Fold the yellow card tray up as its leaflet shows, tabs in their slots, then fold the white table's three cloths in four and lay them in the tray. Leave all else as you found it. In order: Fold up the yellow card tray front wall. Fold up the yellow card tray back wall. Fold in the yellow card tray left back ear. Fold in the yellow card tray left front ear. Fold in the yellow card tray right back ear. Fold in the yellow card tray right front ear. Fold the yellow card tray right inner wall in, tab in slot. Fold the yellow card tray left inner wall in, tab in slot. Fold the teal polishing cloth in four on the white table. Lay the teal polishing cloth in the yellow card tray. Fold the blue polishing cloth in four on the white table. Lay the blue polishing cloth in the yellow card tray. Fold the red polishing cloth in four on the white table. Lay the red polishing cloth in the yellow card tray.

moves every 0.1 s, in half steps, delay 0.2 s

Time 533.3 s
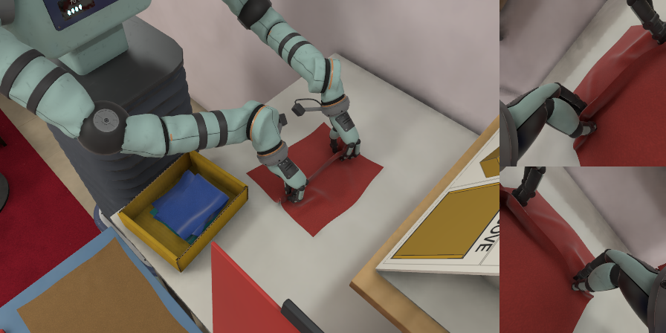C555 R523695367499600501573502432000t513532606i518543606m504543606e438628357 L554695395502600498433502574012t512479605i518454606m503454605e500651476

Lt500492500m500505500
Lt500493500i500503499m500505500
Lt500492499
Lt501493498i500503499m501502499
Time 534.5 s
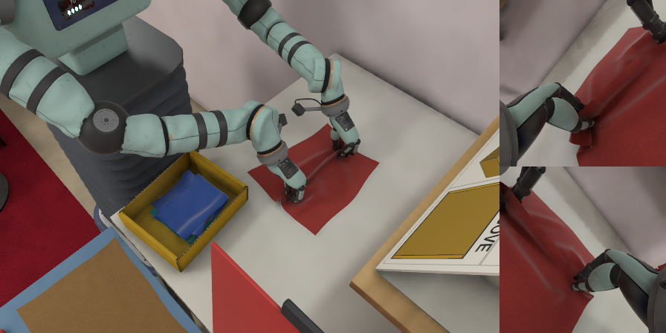C555 R523695367499600501573502432000t513532606i518543606m504543606e438628358 L554695395502600498433502574000t512472605i518461605m504461606e500651476

R496490501m500495497 L498494501
R496484501 L496490501
R496480501m500495497 L496486501
R494478500t501519493m500495498 L495486504
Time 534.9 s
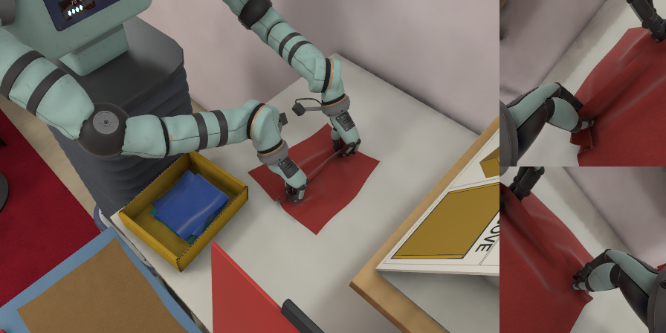C555 R523694367499600501573502432000t513534606i520543606m504542605e438628357 L554695395501600499433502574000t512471605i515460604m502462605e500651477

R496478498 L495486504
R496480498 L496488501
R496480501t502519493e507488496 L496488501
hold
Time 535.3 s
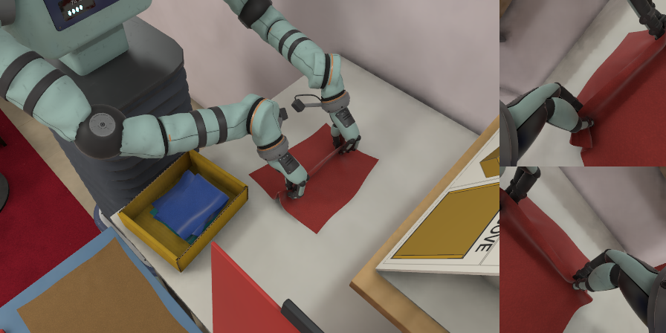C555 R523690367499600501573502432000t512534606i520542606m503542605e437627355 L554692396502600498433502574000t511471605i515460604m502462605e500651478

hold
R497496500
hold
R496494501 L496494501
R491480502501498502500 L492482507501500502500
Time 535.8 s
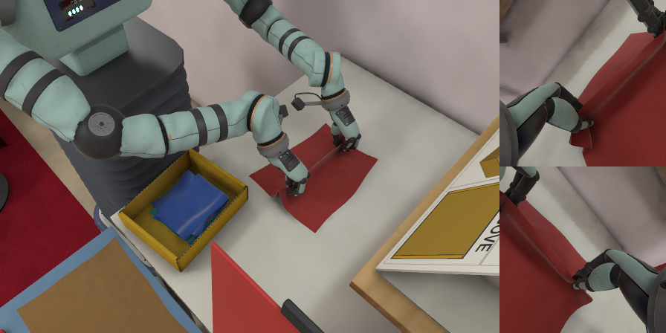C555 R523688367499600501573502432000t512534606i520542606m503542605e438626354 L554691396502600498433502574000t511471605i515460604m502462605e501651478

R488466505503498503500 L488468511504498505500
R487462509503500503500 L486462512505498506500
R487460509503500503500 L486462512507498505500
R488460508504498505500 L488462511508498506500
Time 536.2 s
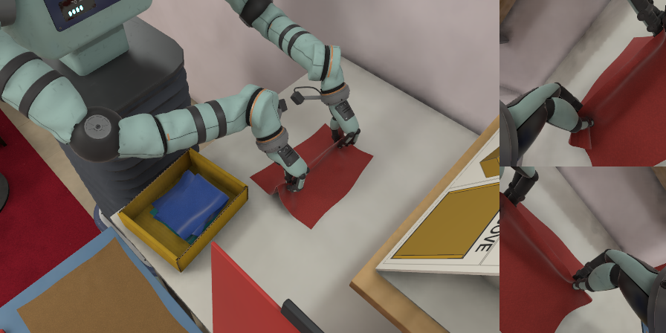C555 R522683368497600502574503433000t512534606i520542606m503542605e437625352 L552687397499600500432500574000t511471605i515460604m502462605e501651479

R487460509504498505500 L486462512507498508500
R482462513505498506500 L482464516508500506500
R476466518508500509500 L479466521509500508500
R473468524508500509500 L476466524509500508500
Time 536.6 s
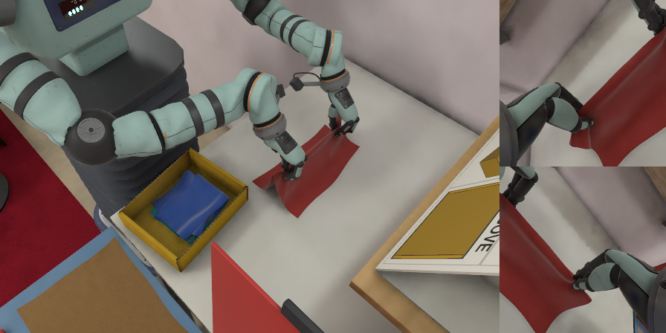C555 R519675370494600505574508434000t512534606i520542606m503542605e437623349 L550679400495600505432493573000t511471605i515460604m502462605e503649479

R473468524508500509500e506488498 L474468522509500508500
R474468522508500509500 L474468522511500509500
R474470522509500511500 L474468522509500511500
R470476526511500512500 L470474526511500512500
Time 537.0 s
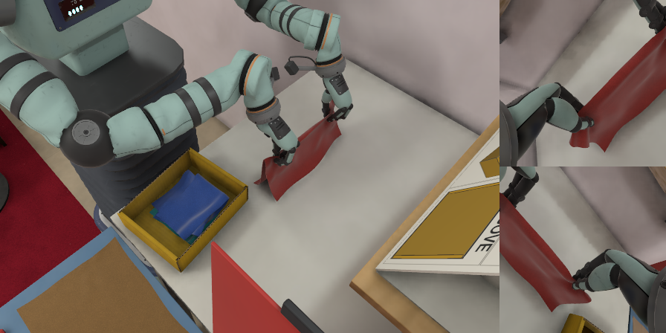C555 R514668375488599511574516434000t512534606i520542606m503542605e436622347 L545673405489599512432484572000t511471605i515460604m502462605e504648481

R465482530512500514500 L467482532513500512500
R464486532512500514500 L465486533515500514500
R464488532512500514500 L464488532515500514500
R464488532513500515500 L464488532515500514500
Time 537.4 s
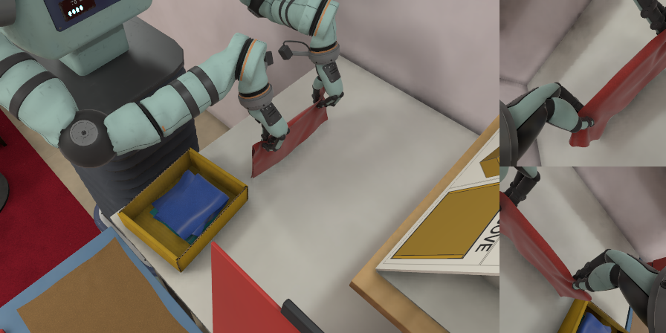C555 R508664381479596519572528436000t512534606i520543606m503542605e436621346 L538668412481596520434473570000t511471605i515460604m502462605e506646484

R464488532512500514500 L465488533515500514500
R468492528508500512500 L470494526512500511500
R474498522508500509500 L474498522508500509500
R477500520507500508500 L476500521507500508500
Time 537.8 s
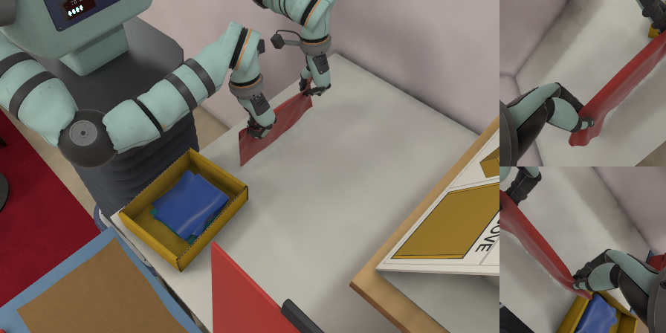C555 R500662389470592527568540439000t513534606i520543606m503542605e436621346 L531666419473592529437460567000t511471605i515460604m502462605e509643488

R476500518507500508500 L476500521507500508500
R475500520507500508500 L477500520507500508500
R476500518505500506500 L478500517508500506500
R485500510504500505500 L485498510
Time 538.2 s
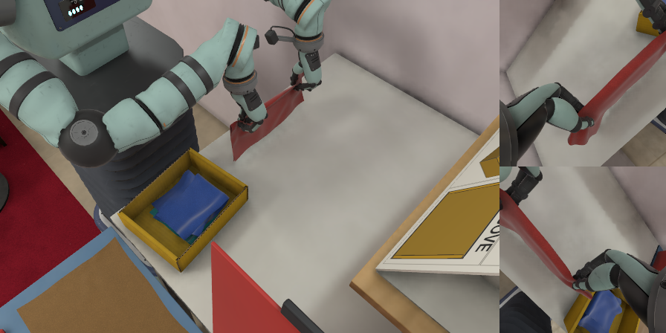C555 R495663394465588531566547441000t513534606i520543606m503542605e436621346 L526667424468588534440453564000t511471605i515460604m502462605e510640492

hold
hold
hold
hold
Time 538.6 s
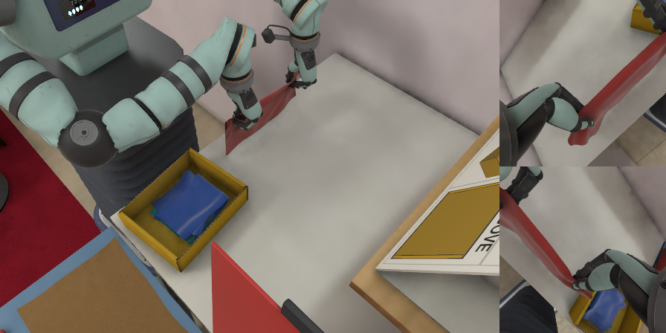C555 R493663396462586533564550442000t513534606i520543606m503542605e436622346 L524667426466587536441450563000t511471605i515460604m502462605e511638494

hold
hold
hold
hold
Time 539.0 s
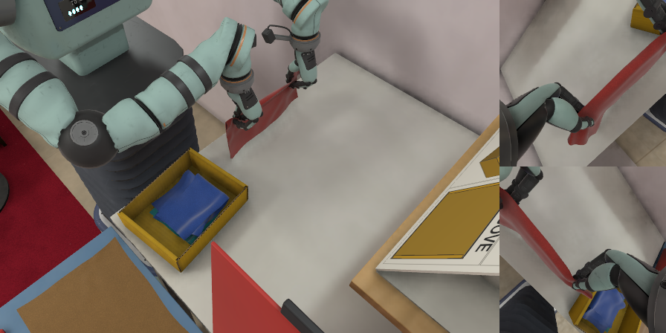C555 R493663396462586534564550442000t513534606i520543606m503542605e436622346 L524667426466587536441450563000t511471605i515460604m502462605e511638494

hold
hold
hold
hold
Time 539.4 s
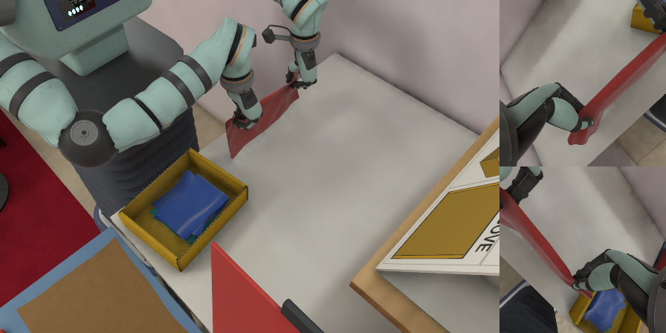C555 R493663396462586534564550442000t513534606i520543606m503542605e436622346 L524667426466587536441450563000t511471605i515460604m502462605e511638494

hold
hold
hold
hold
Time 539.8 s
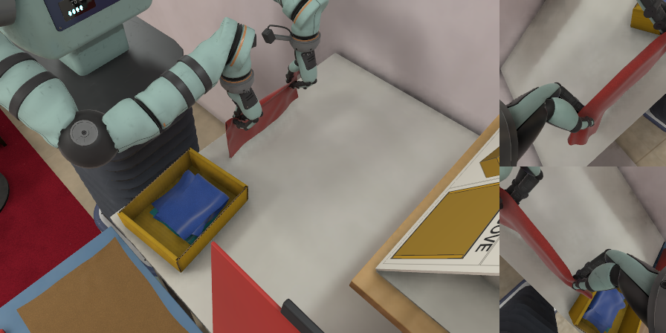C555 R493663396462586534564550442000t513534606i520543606m503542605e436622346 L524667426466587536441450563000t511471605i515460604m502462605e511638494

hold
R497504500 L497504500e489514494
R499512498 L497512500
R500514497 L499514498
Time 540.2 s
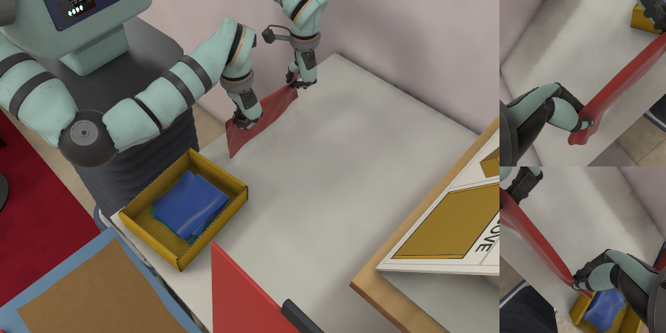C555 R493663396463586533564550442000t513534606i520543606m503542605e436622346 L524667426466587536441450563000t511471605i515460604m502462605e511638494

R499514496 L499516498
R497514497 L499516498
R500514497 L497514497
R506512492 L503510492
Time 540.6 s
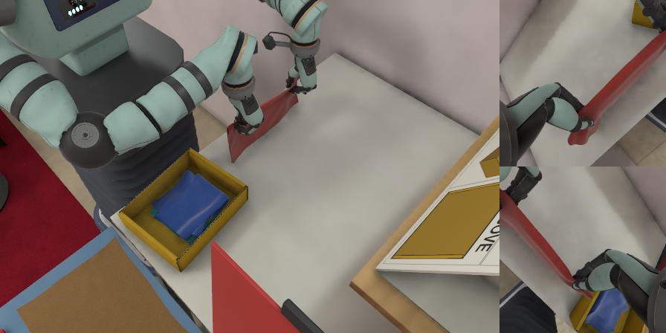C555 R494667395462586534564550442000t513534606i520543606m503542605e435624347 L524672426466587537441450563000t511471605i515460604m502462605e508642494

R511508485 L509506489
R514508482 L512504487
R514508482 L511504485
R513508481 L511506485e496510477
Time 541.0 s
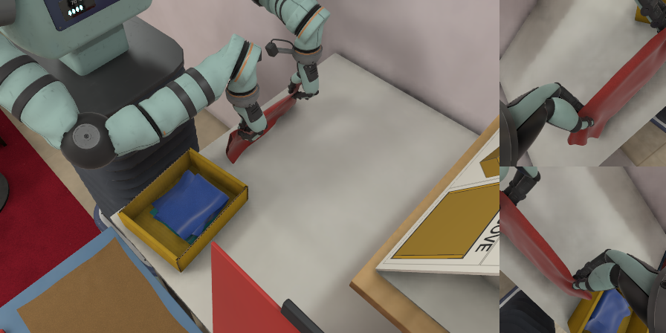C555 R496670393462586534564551442000t513534606i520543606m503542605e435625348 L526674424466586537441450563000t511471605i515460604m502462605e507644492

R513508481 L511506485
R514512482499500498500 L511508485
R514516485 L512512487499500498500
R514518485 L511514488
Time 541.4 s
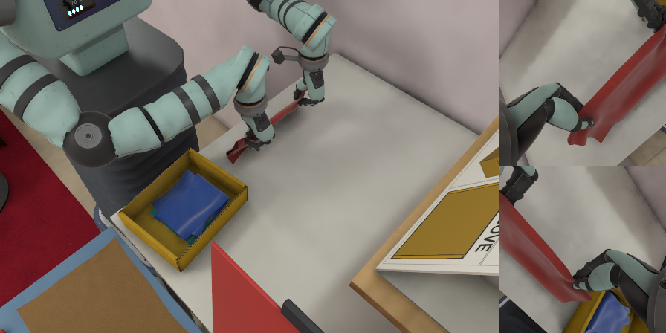C555 R500673389462586534564551442000t513534606i520543606m503542605e435625349 L529676421465586537441450563000t511471605i515460604m502462605e506645487

R512518484497500497500 L509514486499500498500
R511518482 L511512485497500497500
R511516485 L511512485
R508516488499500496500 L509512489497500497500
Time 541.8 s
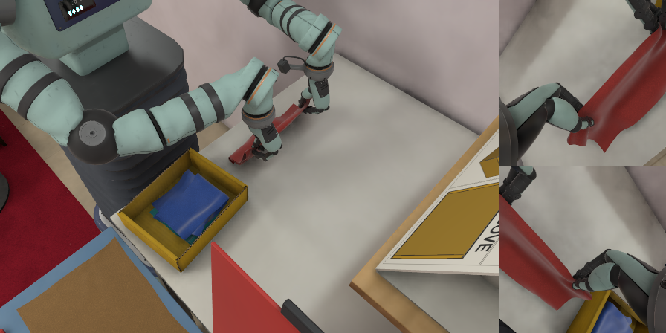C555 R504678385463587532565549442000t513534606i520543606m503542605e436626351 L532680418466587536441450563000t511471605i515460604m502462605e506646484

R506518489498500494500 L506514492496500495500
R505518490496500495500 L505514493
R505518490496500495500 L505512493497500497500
R505518490 L505512493496500495500
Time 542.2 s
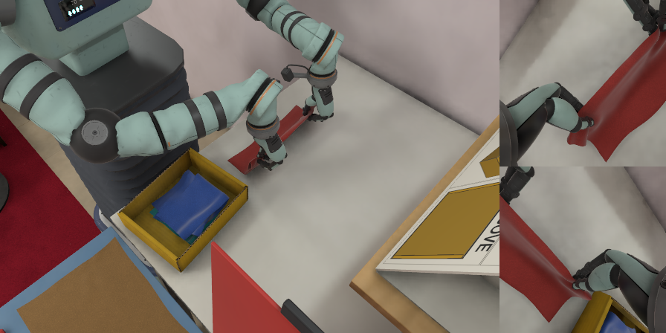C555 R507682382465588531566547441000t513534606i520543606m503542605e436627353 L535684415468588534440453564000t511471605i515460604m502462605e505647481

R505516490497500497500 L503512492496502495500
R500508494497500497500 L500506494
hold
hold
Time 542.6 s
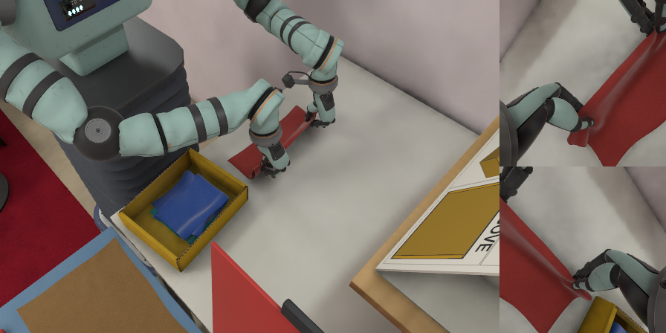C555 R509687380467590529567545440000t513534606i520543606m503542605e437628354 L537688413470590532439456566000t511471605i515460604m502462605e504648481

L498496501
hold
R500500497t503529487i496482491m501491495 L500498497t504474489i501517491m502508495
R503508492500498500500t505541476i494474485m502487492 L505502493t506463479i499525485m503512492
R502508490500496500500t505536480i495477487m502489493 L508502493t505466482i500523487m502510493
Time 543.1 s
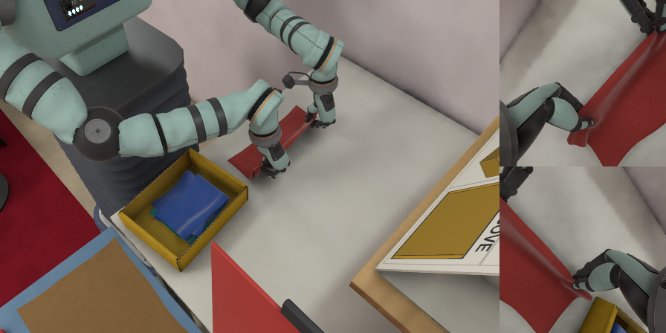C555 R509687380467590529567544440000t513534606i520543606m503542605e436628354 L537688413470590532439456566000t511471605i515460604m502462605e504649481

R501504492t503519491i498489494m502498497 L506502495500498500500t502480491i500508495m500500497
R502498493t501503497i499499498m501502499 L502498496t501494498i500494501m500492500e498502489
R500496494499500498500t501491499i500509500m501510500 L502496496499500498500t500506500i500485501m500485501
R499496496497500497500t501495500i500503500m501504501 L502496496t499501500i498492500m501491500
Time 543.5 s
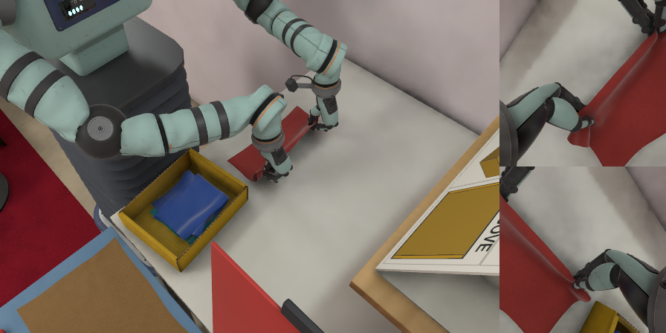C555 R510689379466590529568544441000t512536605i518543606m503542605e437628356 L538689412470590532439456565000t513470605i518460605m503462605e504648479

R502498496t501490500i500508500m501509501 L502496496497500497500t499508501i498490499m500490500
R502496496500500497500t500495500i500504500m500504501 L500496494497500497500t500503500i499497500m500497500
R499494496499500496500t500492500i500508500m500508500 L499494496497500497500t500508500i500493500m500493500
R497494497496500495500t500497500i500503500m500503500 L500494497497500497500t500505500i501496500m500496500
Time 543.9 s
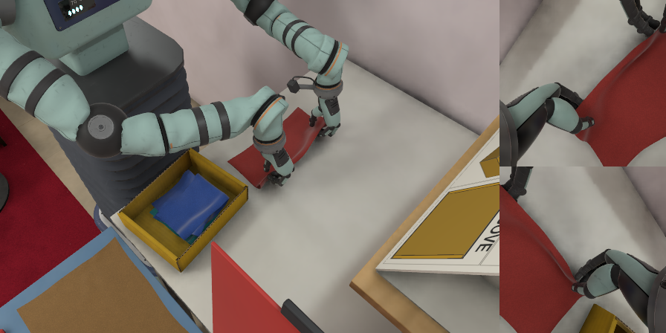C555 R511689378467590528568543441007t513529605i518549605m504549605e438627356 L540689411471590531438457566010t513472604i518449605m504449605e504649478

R497494497496500495500t500493500i500507500m500507500 L500494497496500495500t500509500i501492500m500491500
R499490498496500495500t500489500i500511500m500511500 L499490498496500495500t500512500i500488500m500488500
R499486498496500495500t500485500i500515500m500514500 L499486498496500495500t500513500i500488500m500488500
R499482498496500495500 L500482497493500495500t500509500m500492500
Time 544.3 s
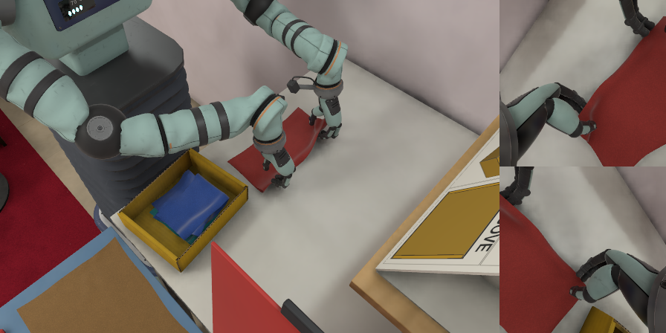C555 R512688377470592526570540440021t512523604i518556605m504556605e437627355 L540689410473592529437460567025t513479604i518442605m503442605e504649478

R497480497495500494500 L500480497493500495500i500496500
R497480497495500494500 L499480498496500495500
R499480498495500494500 L499480498495500494500
R499476498495500494500 L499478498495500494500
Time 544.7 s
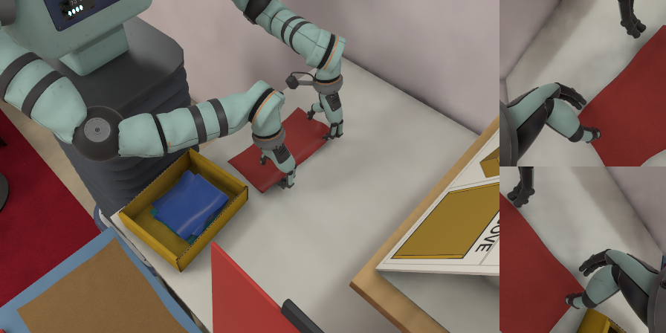C555 R513685376474594523571535439048t512509604i518570605m504570605e437627353 L541686409476594525436465569048t512491604i518430605m503430605e503649479

R499470498495500494500 L499470498495500494500
R499466498495500494500 L499466498495500494500
R496466498495500494500 L499466498492500494500
R496474498495500494500 L497472500493500495500
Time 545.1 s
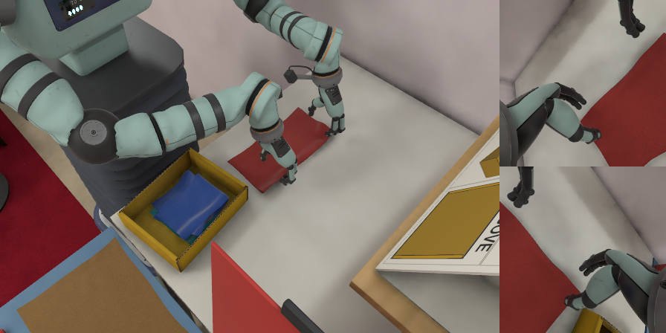C555 R513681376478596519572529437050t512508604i518571605m504570605e436626351 L541681409480596521435471570049t512492604i518430605m503430605e504648481

R497486500
L497494500
hold
hold
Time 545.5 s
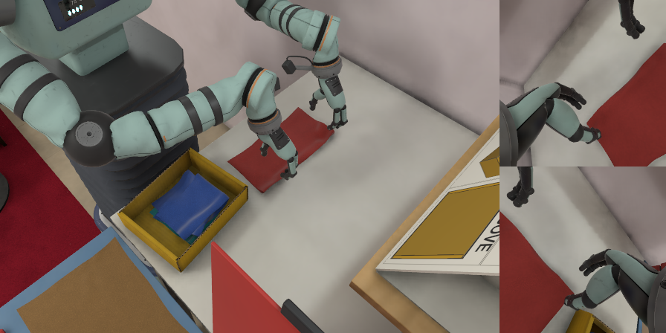C555 R513676375482597515573524436050t512508604i518571605m504570605e436625349 L542676409483597517434476571049t512492604i518430605m503430605e504648482

R491498511500486497500 L494498500499514498500
R487498522500474494500 L490500498496528498500
R486498523500470494500 L489500496494532500500
R486500523500470494500 L489500496494530500500
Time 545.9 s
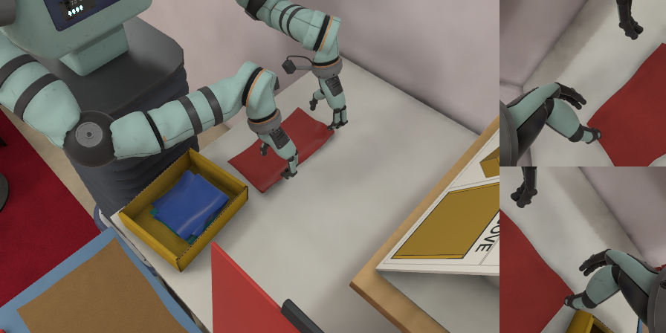C555 R513676376481597515576524440050t512508604i518571605m504570605e435625349 L542676409484597518437476574049t512492604i518430605m503430605e504648483

R487502522500470494500 L489502496494530500500
R487500522500470494500 L490502495493532498500
R489498523500470494500 L490500495493532498500
R489500523500470494500 L489498496494532500500
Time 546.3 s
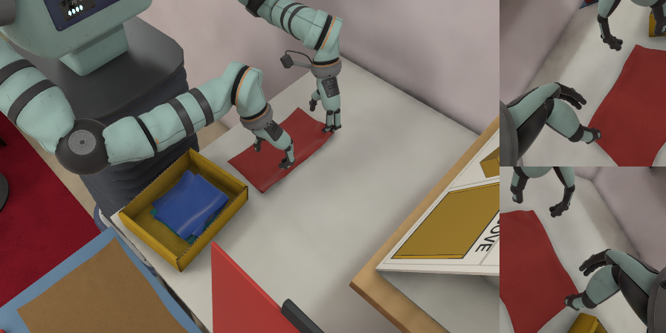C555 R511677381483598510589520459050t512508604i518571605m504570605e432627347 L540677408489598517456480588049t512492604i518430605m503430605e504647485

R486500523500468494500 L490500498494532500500e500500497
R484500522500468494500 L492500497494530500500e499502496
R487500522500470494500 L489500496494530500500
R487500522499470493500 L489500496494532500500
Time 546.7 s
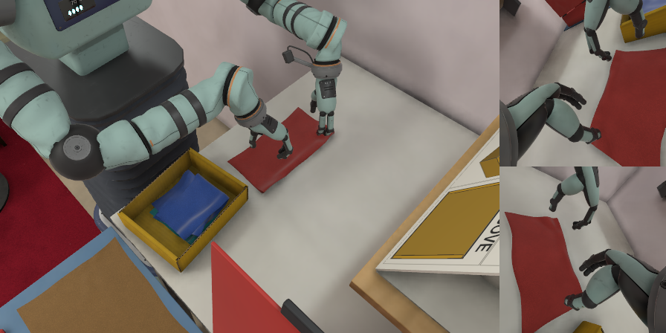C555 R509677386485599506597516481050t512508604i518571605m504570605e430628345 L539678407494599514479485597049t512492604i518430605m503430605e505647486

R486500523499470493500 L490502498494532500500
R486500523500470494500 L490500495494530500500
R487500525500470494500 L490500495493530498500
R487500522499470496500 L490500498493532498500
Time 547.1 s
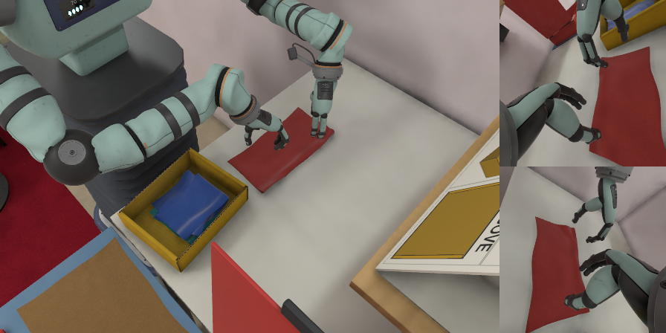C555 R507678391489599502599511504050t512508604i518571605m504570605e428629343 L537679406497599511503489599049t512492604i518430605m503430605e505646486

R487500522499470496500 L490502498494532500500
R487500522500470494500 L489502496494530500500
R487500522500470494500 L489500496494530500500
R487500522500470494500 L489500496494532500500e504500480
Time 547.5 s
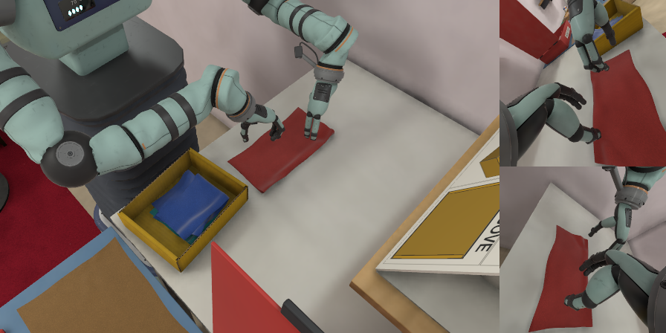C555 R504679396493600499596507527050t512508604i518571605m504570605e428629342 L536680405500600507527494596049t512492604i518430605m503430605e506646485

R500508521502474496500 L485508489497530500500
R512518519503478497500 L480514483498526501500
R517522520503478497500 L479516482498526501500
R516522521502478496500 L477518480498528501500
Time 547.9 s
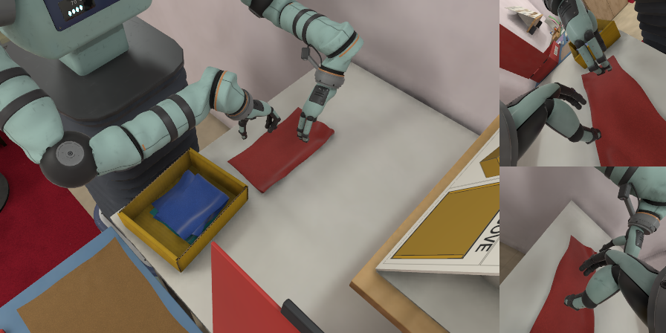C555 R504680401497600498588503548050t512508604i518571605m504570605e428629342 L533682404501600503549497587049t512492604i518430605m503430605e507646481

R516520521502480496500 L477518480498528501500
R516520518502482499500 L477516480496524501500
R510516515502488499500 L482514486497514500500
R506512513 L485510489
